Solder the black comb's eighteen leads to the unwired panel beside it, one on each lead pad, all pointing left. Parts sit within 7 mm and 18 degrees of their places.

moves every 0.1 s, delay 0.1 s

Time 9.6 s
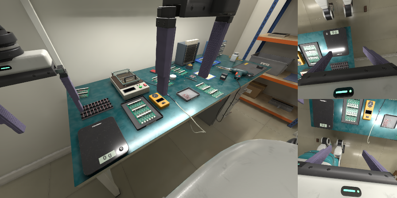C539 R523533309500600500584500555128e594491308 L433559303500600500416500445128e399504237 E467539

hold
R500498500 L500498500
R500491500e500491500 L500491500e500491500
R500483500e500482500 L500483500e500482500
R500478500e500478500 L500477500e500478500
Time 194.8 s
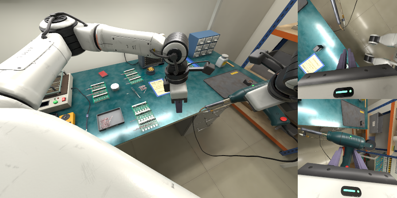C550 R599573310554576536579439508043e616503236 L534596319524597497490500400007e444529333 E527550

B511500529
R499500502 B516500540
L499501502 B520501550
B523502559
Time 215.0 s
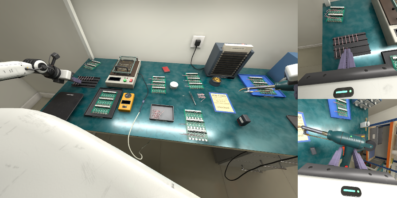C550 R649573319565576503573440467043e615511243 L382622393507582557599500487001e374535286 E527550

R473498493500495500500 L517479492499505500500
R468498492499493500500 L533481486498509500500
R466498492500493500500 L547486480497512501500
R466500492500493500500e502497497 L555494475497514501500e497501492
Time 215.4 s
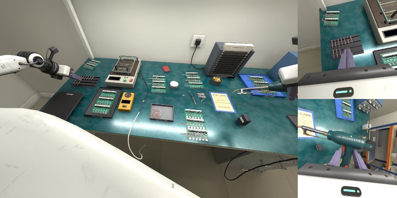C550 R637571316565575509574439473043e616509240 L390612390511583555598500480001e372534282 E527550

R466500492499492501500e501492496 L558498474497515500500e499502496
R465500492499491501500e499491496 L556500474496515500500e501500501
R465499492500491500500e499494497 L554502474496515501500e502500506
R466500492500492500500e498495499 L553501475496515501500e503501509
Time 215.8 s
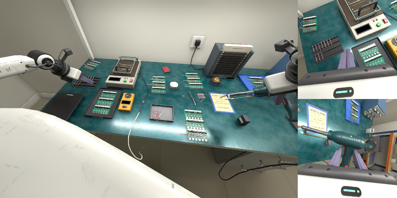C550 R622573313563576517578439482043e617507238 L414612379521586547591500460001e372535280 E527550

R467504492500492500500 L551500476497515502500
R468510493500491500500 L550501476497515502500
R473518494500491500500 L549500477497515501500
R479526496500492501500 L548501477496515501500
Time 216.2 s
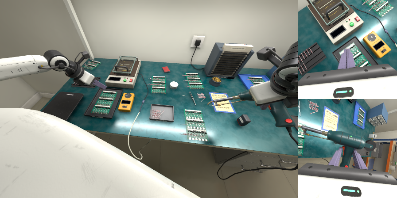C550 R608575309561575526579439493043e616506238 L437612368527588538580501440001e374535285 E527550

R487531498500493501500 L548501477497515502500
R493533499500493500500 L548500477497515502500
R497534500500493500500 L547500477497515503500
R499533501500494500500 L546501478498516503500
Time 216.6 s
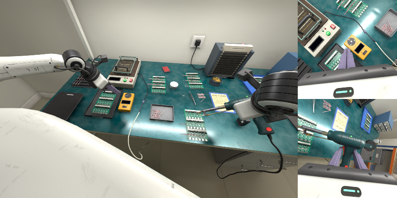C550 R601588308557575532579439502043e616511241 L459612358532591527564500423001e379536295 E527550

R500528500 L547501477498516502500e523499531
R499520500500499500500 L547500477498515502500e527497533
R499510500 L547500477498514503500
L547500477499515503500
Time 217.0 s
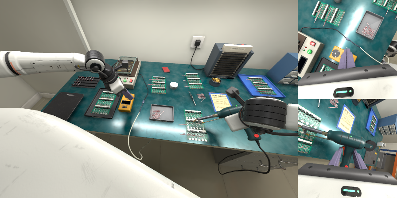C550 R601601309555575535579439506043e617518243 L480613348533593516544500410001e389536309 E527550

L548500477499515503500
L549500476499515503500
L551500475499515503500
L552500475499515503500e554497525
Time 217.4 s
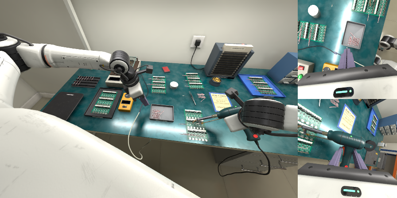C550 R601601309555576535579439507043e617518243 L501613338530595508523500403001e407536323 E527550

L554501474499514503500
L555501474500514502500
L556504474500514502500
L556508476500512502500
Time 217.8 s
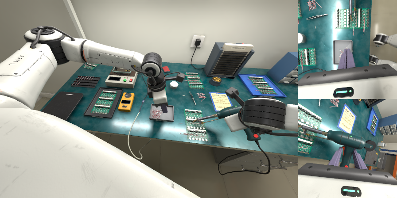C550 R601601309555576535579439507043e617518243 L525613327526596500501500400001e433535332 E527550

L548515482500507501500
L538520488
L525519494e528509495
L515516498
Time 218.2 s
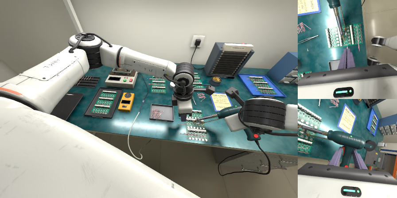C550 R601601309555576535579439507043e617518243 L546619319523597497489499401001e457540332 E527550

L507509500501500499500
hold
hold
hold
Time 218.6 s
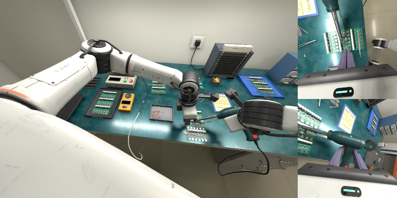C550 R601602309555576535579439507043e617518243 L550624318524597497489500401001e462543331 E527550

hold
R499501500 L502503501
R497503500 L503506501
R497505499 L502507501
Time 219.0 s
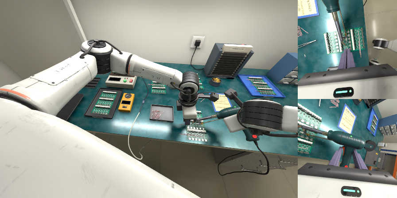C550 R601602309555576535579439507043e617519243 L551625318524597497489500401001e462543331 E527550

R498505499 L501506501
R498504500 L501504500
R499503501
hold
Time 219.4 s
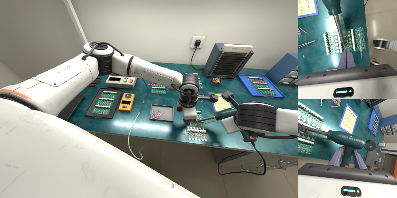C550 R600605309555576536579439507043e617520245 L551627319524597497489500401001e463544331 E527550

R500501500500500500500
hold
hold
hold
hold
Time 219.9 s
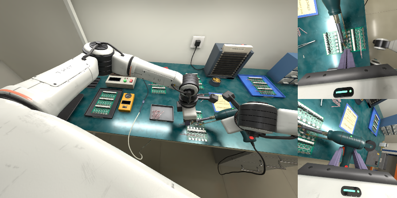C550 R600605309554576536580440507043e617520244 L551627319524597498489500401001e463544331 E527550

hold
hold
hold
hold
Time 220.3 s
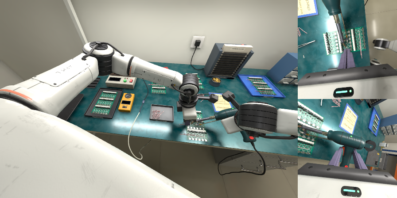C550 R600605309554576536580440506043e617520244 L551627319524597498489500401001e463544331 E527550

hold
hold
hold
R500499500
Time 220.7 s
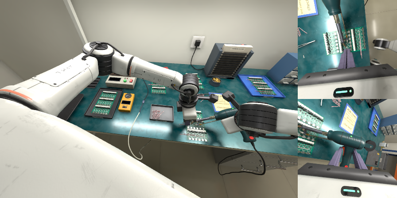C550 R600605309554576536580440506043e617520244 L551627319524597498489500401001e463544331 E527550

R503495500
R506491499
R511491499
R513494499
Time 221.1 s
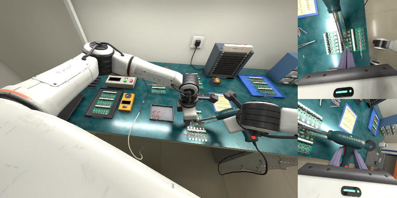C550 R601603308555576535579440507043e618519243 L551627319524597497489500401001e463544331 E527550

R509497499500500500500
hold
hold
R500499500
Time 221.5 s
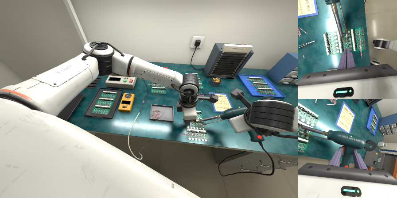C550 R605602308554576535580440507043e619518240 L551627319524597498489500401001e463544331 E527550

hold
hold
hold
hold
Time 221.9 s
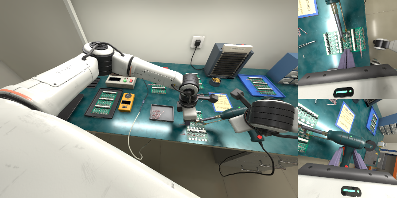C550 R605602308555576535579440507043e619518240 L551627319524597498489500401001e463544331 E527550

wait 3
R500499500500500500508 L499501500500500500510
L499501500500500500507
hold
hold
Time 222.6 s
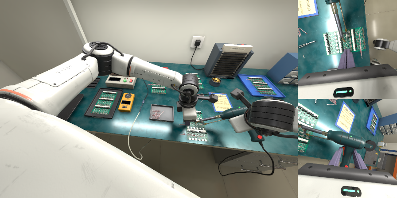C550 R605602308554576535580440507043e619518240 L551627319524597498489500401001e462544331 E527550

hold
R500499500501500500508
L500497499
R500500500500500500508 L498489500
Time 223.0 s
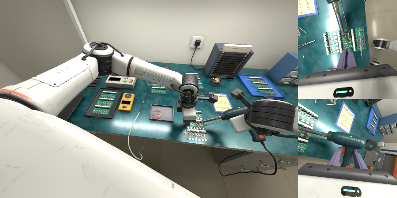C550 R605602308554576536580440507045e619518239 L551627319524597498489500401007e462544331 E527550

L491479502500499500500
R499499500 L480472506500497500500
R499499500500500500508 L468473512500494499500
L456481521499490497500
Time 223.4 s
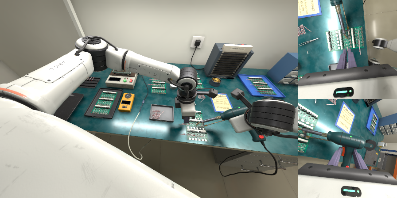C550 R605602308554576535580440507045e619518239 L547619320524597498491500400007e457540333 E527550

L448490528499487497500
L448495530500485497500
L450498530500485497500e444496490
L451500529500485497500
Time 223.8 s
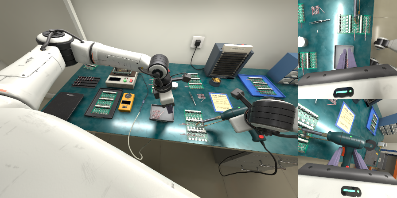C550 R605602308554576535580440507046e619518239 L526613331529596503510500400007e432537332 E527550

L453500528501485497500
R500498500 L454500528501485498500
L455500528501485498500
L456500527501485497500
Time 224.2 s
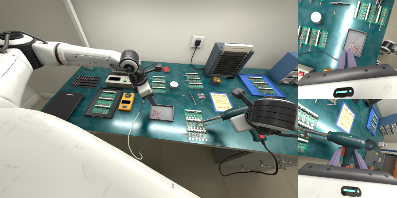C550 R605601308554576535580440507046e619518239 L505612343532594511532500405007e409536324 E527550

L456500527501485497500
L457500527502485498500
L457500527502485498500e473496477
L457500526502485497500
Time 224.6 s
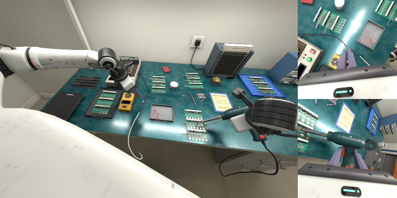C550 R605601308554576535580440507046e619518239 L485612355533592521553500415007e394537314 E527550

L456500526503485498500
L456500526503485498500
L457499527503485498500
L455500527502485498500
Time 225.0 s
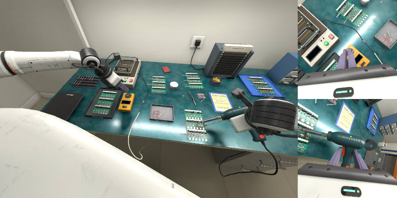C550 R605601308554576535580440507046e619518239 L466612367531590531571500430007e384536303 E527550

L455499527503485498500
L454499527503485498500
L453500528503485499500
L452500528504485499500
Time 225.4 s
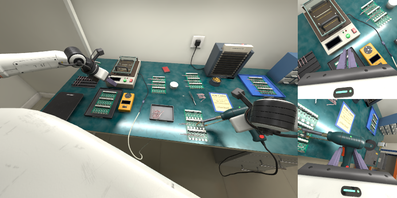C550 R605601308554576535580440507046e619518239 L446612378526588541585499448007e379536296 E527550

L451499528504485499500
L449499530503485499500
L447500531503485499500
L446502531504485500500
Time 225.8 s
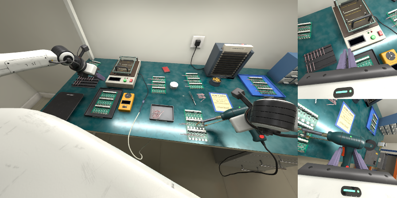C550 R605601308554576535580440507046e619518239 L424612391517585550595500469007e378536293 E527550

L448505530504486500500
L455512525503489500500
L468517518502493500500
L484519509
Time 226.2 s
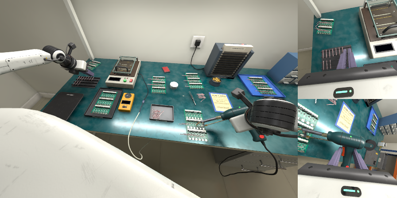C550 R605601308554576535580440507046e619518239 L401615404507582556599500488007e379536296 E527550

L497516502
L500509499
hold
hold
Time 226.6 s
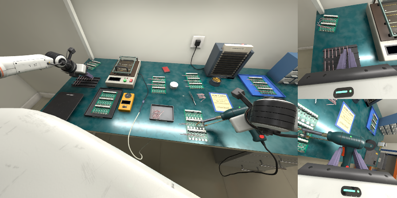C550 R605601308554576535580440507046e619518239 L397621406506582557600500491007e381538299 E527550

hold
hold
R499499500500500499504 L501504503
L501509506
L501511507
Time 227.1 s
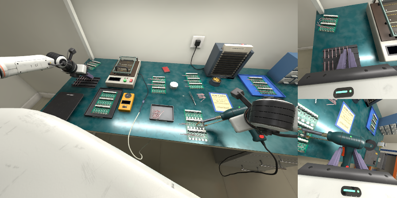C550 R605601308555576535579439507046e619518240 L397622407505582557600500491007e381538299 E527550

L501509506
R500499499501500500504 L501504504
hold
L500500500
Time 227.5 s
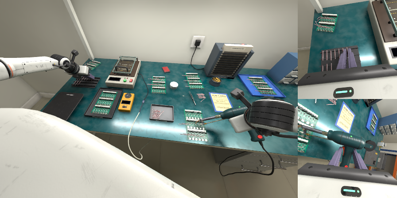C550 R605601308555576536579439507043e619518240 L398625409505582557600500491007e384540302 E527550

hold
L500500500500500500497
hold
hold
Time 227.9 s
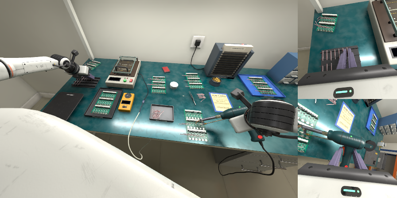C550 R605601308555576536579439507043e619518240 L398625409505582557600500491007e384540302 E527550

hold
hold
hold
L500498498500500500497
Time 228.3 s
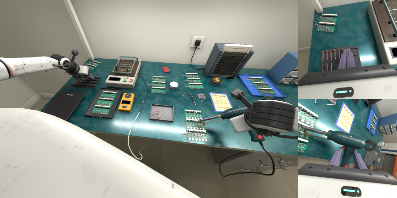C550 R605601308555576536579439507043e619518240 L398625409505582557600500491001e384540302 E527550

L500495496
R500499500 L500492494
L499491494500500500504
L499494496
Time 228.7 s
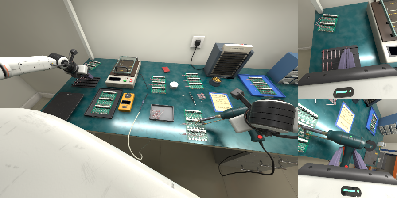C550 R605601308555576536579439507043e619518240 L398623407505582557600500491001e382539301 E527550

hold
hold
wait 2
L500490499
L503481498499501500500
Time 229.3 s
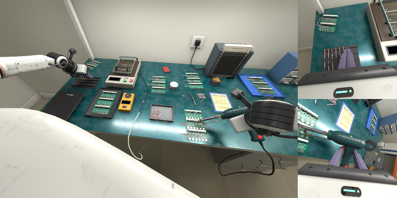C550 R605601308555576536579439507043e619518240 L398622406505582557600500491001e381538299 E527550

L516478490499505500500
L533482482498509500500
L544488475497512501500
L552494470496514501500
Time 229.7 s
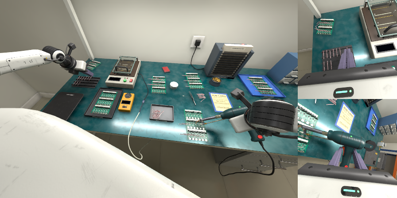C550 R605601308555576536579439507043e619518240 L405613402509583555599500483001e379536295 E527550

L553498469496515501500
L551501470496516501500
L550501471496516501500
L549501471497515501500
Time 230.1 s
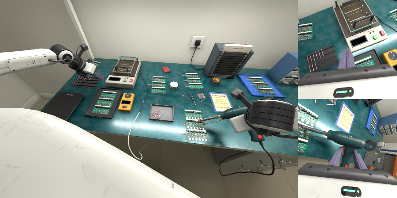C550 R605601308555576536579439507043e619518240 L428612389519586548593501462001e378536294 E527550

L547501472497515501500
L546501473496516501500
L545501473496515501500
L545501473497515502500
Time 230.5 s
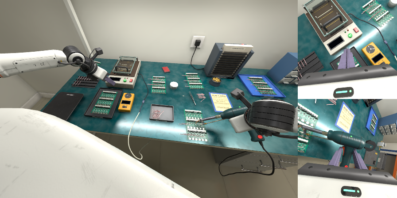C550 R605601308555576536579439507043e619518240 L449612377527588538581501441001e380537298 E527550

L544501473497515502500e513502518
L543500474497515502500e515499521
L543500474498515502500e519502521
L543500474498516503500e520504522
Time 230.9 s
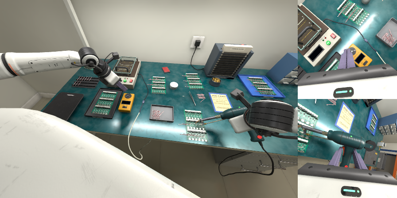C550 R605602308555576536579439507043e619518240 L468613365532591528566500425001e386538305 E527550

L543501473498516503500
L543500474498515502500
L543500473498515502500
L543500473498515503500
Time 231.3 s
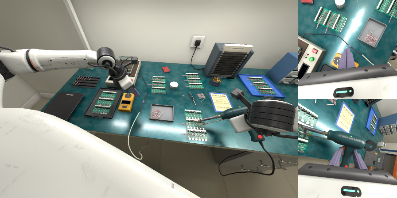C550 R605601308555576536579439507043e619518240 L487612354533593517546500411001e396539315 E527550

L544500473498515503500
L546500472499515503500e543501523
L546500471499515503500e546499521
L547500471499515503500
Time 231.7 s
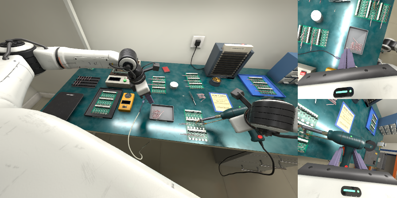C550 R605601308555576536579439507043e619518240 L507613342531595508524500403001e412541326 E527550

L549501471500515503500
L551501470500515503500
L553503469500514503500
L554507471500513502500
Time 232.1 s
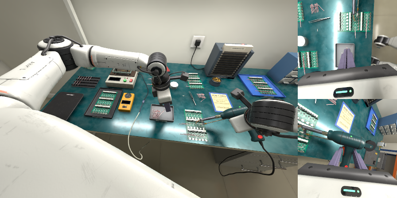C550 R605601308555576536579439507043e619518240 L529613329526596500501500400001e436542333 E527550

L547514477500508501500
L538520485
L526520492
L515516497
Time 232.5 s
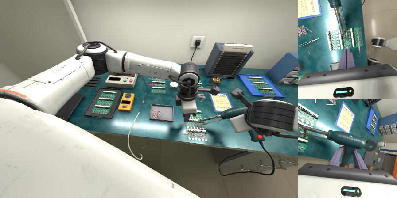C550 R605601308555576536579439507043e619518240 L550619319523597497489499401001e460545331 E527550

L506509500
hold
hold
hold
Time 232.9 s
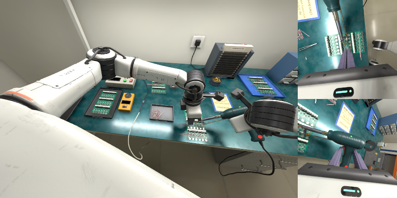C550 R605601308555576536579439507043e619518240 L554623318524597497489500401001e464548330 E527550

L500500500
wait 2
R499502500 L502503500
R498504500 L503506499
R497506500 L502508499
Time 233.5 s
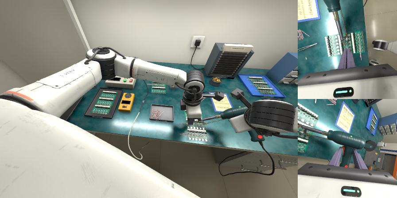C550 R605602308555576536579439507043e619518240 L554624318524597497489500401001e464548330 E527550

R497506500500500500504 L501507500
R499505500
R500503500
hold
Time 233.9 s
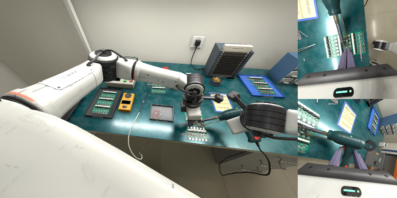C550 R604604308555576536579439507043e619520241 L555626318524597497489500401001e465549330 E527550

hold
hold
hold
hold
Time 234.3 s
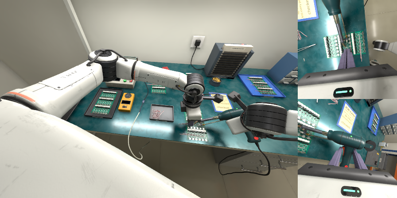C550 R604605308554576536580440507043e619520241 L555626318524597497489500401001e465549330 E527550

hold
hold
hold
hold
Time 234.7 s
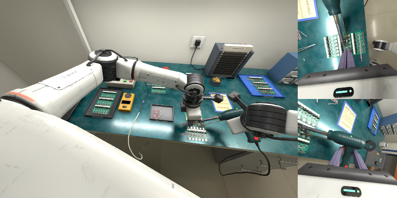C550 R604605308554576536580440507043e619520241 L555626318524597497489500401001e465549330 E527550

hold
hold
hold
hold
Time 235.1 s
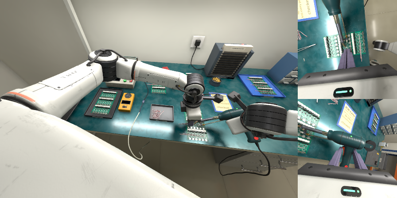C550 R604605308554576536580440506043e619520241 L555626318524597497489500401001e465549330 E527550

hold
R503496500
R506491499
R511490499500500500500
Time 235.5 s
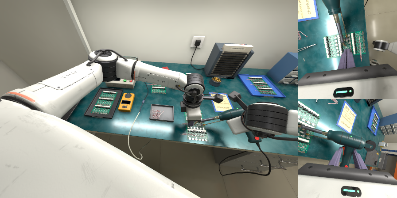C550 R605604308555576535579440507043e619520241 L555626318524597497489500401001e465549330 E527550

R513493498
R509497499
R503498500
hold
